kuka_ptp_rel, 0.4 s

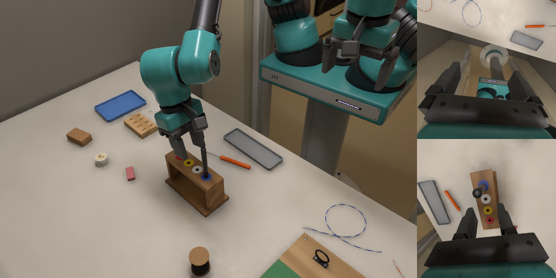R joints -20 55 70 -7 56 -61, 742 -7 155, 3 25 -97, 100 -9 1, 41. L joints -16 14 109 -21 64 27, 518 240 326, 0 0 -100, 0 -100 0, 94. Camera 1120 442 690, -52 -54 -66, -67 74 -7

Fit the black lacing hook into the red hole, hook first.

R: PTP_REL {A1 -1.25, A2 1.79, A3 -1.61, A4 0.29, A5 -0.20, A6 1.09}
R: GRIP(35.9)
